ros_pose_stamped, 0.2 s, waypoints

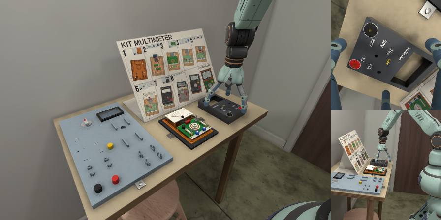R 443 -246 37, 0 0 -100, 99 14 0, 142, tips 0 -79 147, 68 39 146, -68 40 146. Camera 33 255 399, 73 -40 -55, -49 -87 -1
pose: {position: {x: 0.4430, y: -0.2461, z: 0.0366}, orientation: {x: -0.656, y: -0.755, z: 0.001, w: 0.001}}
gripper: {position: 0.1418}
thumb: {thumb_x: 0.0000, thumb_y: -0.0789, thumb_z: 0.1465}
index: {index_x: 0.0684, index_y: 0.0394, index_z: 0.1463}
middle: {middle_x: -0.0683, middle_y: 0.0396, middle_z: 0.1465}

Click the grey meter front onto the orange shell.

pose: {position: {x: 0.4430, y: -0.2461, z: 0.0296}, orientation: {x: -0.655, y: -0.755, z: 0.001, w: 0.001}}
gripper: {position: 0.1421}
thumb: {thumb_x: 0.0000, thumb_y: -0.0793, thumb_z: 0.1466}
index: {index_x: 0.0678, index_y: 0.0396, index_z: 0.1462}
middle: {middle_x: -0.0682, middle_y: 0.0396, middle_z: 0.1463}
